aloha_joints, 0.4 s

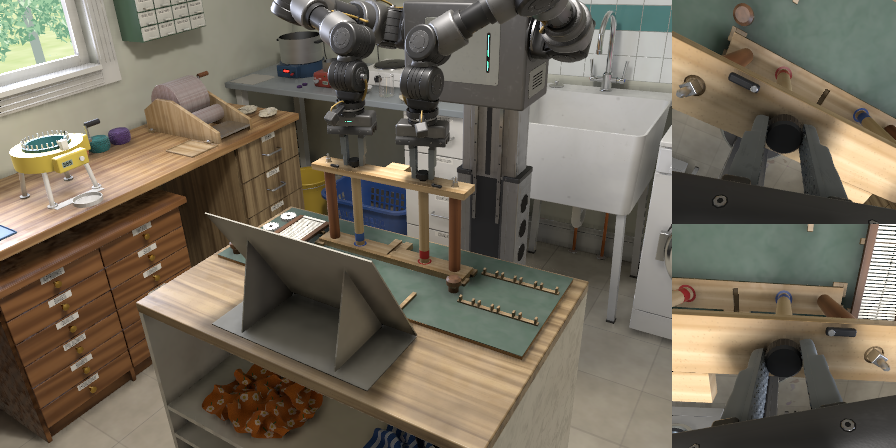R joints 112 12 -113 100 -68 18 -19, 511 -96 262, 0 0 -100, 29 -96 0, 29. L joints 120 8 -126 103 -53 22 18, 509 94 262, 0 0 -100, 26 -97 0, 28. Torso joints 881. Base. Camera 1664 754 826, -69 -56 -46, -59 80 -8
[2.090, 0.136, -2.198, 1.793, -0.927, 0.390, 0.313, 0.25, 1.956, 0.201, -1.972, 1.752, -1.190, 0.316, -0.334, 0.26, 0.881, 0.000, 0.000, 0.000]

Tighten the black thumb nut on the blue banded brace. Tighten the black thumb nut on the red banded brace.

[2.112, 0.121, -2.237, 1.797, -0.880, 0.401, -0.618, 0.00, 1.932, 0.210, -1.931, 1.751, -1.232, 0.295, 0.604, 0.00, 0.881, 0.000, 0.000, 0.000]
